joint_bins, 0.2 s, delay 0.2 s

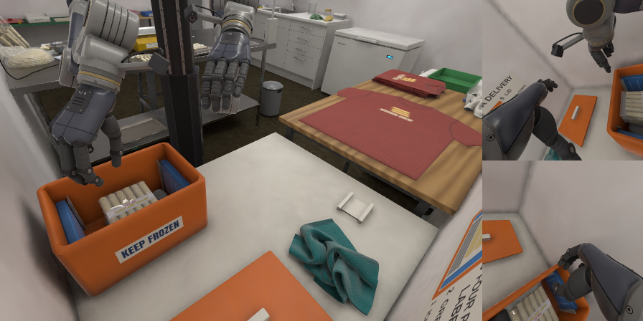R joints -13 66 -31 56 -2 -95 55, 649 -12 312, 0 0 -100, 92 -39 0, 34, tips 15 22 124, 24 72 125, 6 72 125, -10 40 66, -21 39 60. L joints -2 39 9 115 10 -101 -12, 533 186 384, 29 -6 -96, -94 19 -29, 96, tips 15 32 110, 21 -126 111, 3 -126 112, -13 -126 108, -30 -122 88. Torso joints 696. Base. Camera 980 196 597, -78 7 -62, 5 100 5

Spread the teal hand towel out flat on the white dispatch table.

129 127 128 131 128 127 128 90 128 128 128 128 128 128 128 128 128 128 128 128 128 128 128 128 128 128 130 128 127 128 255 128 128 128 128 128 128 128 128 128 128 128 128 128 128 128 128 137 141 148
